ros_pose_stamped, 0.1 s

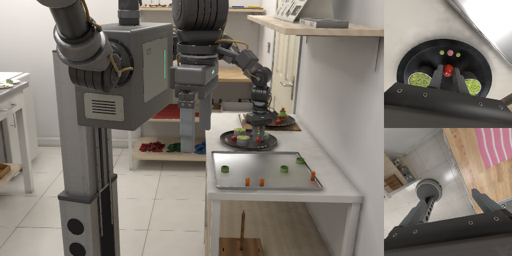R 386 -507 1302, 0 0 -100, 0 -100 0, 110. L 399 622 917, 0 0 -100, -76 -65 0, 25. Base. Camera 541 -1146 1521, -24 92 -30, 97 25 2
right_pose: {position: {x: 0.3861, y: -0.5071, z: 1.3020}, orientation: {x: -1.000, y: 0.000, z: 0.000, w: 0.000}}
right_gripper: {position: 0.1100}
left_pose: {position: {x: 0.3986, y: 0.6222, z: 0.9174}, orientation: {x: 0.909, y: -0.417, z: 0.001, w: 0.001}}
left_gripper: {position: 0.0254}
base: {forward: 0.0000, left: 0.0000, turn_left: 0.000}

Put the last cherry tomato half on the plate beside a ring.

right_pose: {position: {x: 0.3863, y: -0.5073, z: 1.3019}, orientation: {x: -1.000, y: 0.000, z: 0.000, w: 0.000}}
left_pose: {position: {x: 0.3988, y: 0.6222, z: 0.9063}, orientation: {x: 0.909, y: -0.417, z: 0.001, w: 0.001}}
left_gripper: {position: 0.0244}
